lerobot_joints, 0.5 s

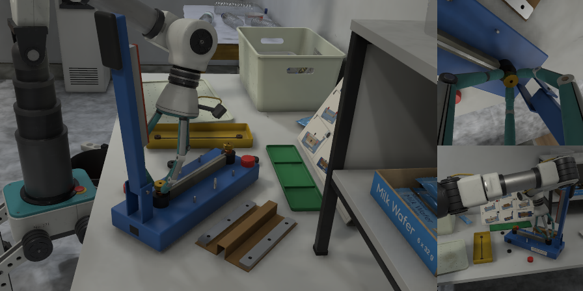R joints 73 117 -100 113 77 -77 152, 117 -725 798, -30 -14 -94, -83 -44 33, 24, tips 0 -18 199, 16 9 200, -16 9 200. Torso joints 313. Base. Camera -184 -1440 1282, 46 76 -45, 87 -50 4
{"j1.pos": 72.7, "j2.pos": 117.1, "j3.pos": -100.5, "j4.pos": 113.3, "j5.pos": 77.2, "j6.pos": -76.7, "j7.pos": 152.1, "grip.pos": 13, "thumb_x.pos": 0.0, "thumb_y.pos": -18.1, "thumb_z.pos": 198.7, "index_x.pos": 15.8, "index_y.pos": 9.2, "index_z.pos": 200.4, "middle_x.pos": -16.0, "middle_y.pos": 8.6, "middle_z.pos": 199.6, "t1.pos": 313.3, "forward.pos": 0.0, "left.pos": 0.0, "turn_left.pos": 0.0}

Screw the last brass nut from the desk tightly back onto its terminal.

{"j1.pos": 69.1, "j2.pos": 116.9, "j3.pos": -98.4, "j4.pos": 113.3, "j5.pos": 78.4, "j6.pos": -75.0, "j7.pos": 81.6, "grip.pos": 17, "thumb_x.pos": 0.0, "thumb_y.pos": -21.1, "thumb_z.pos": 198.7, "index_x.pos": 19.5, "index_y.pos": 11.1, "index_z.pos": 199.5, "middle_x.pos": -19.0, "middle_y.pos": 10.6, "middle_z.pos": 199.6, "t1.pos": 314.8, "forward.pos": 0.0, "left.pos": -0.1, "turn_left.pos": 0.0}
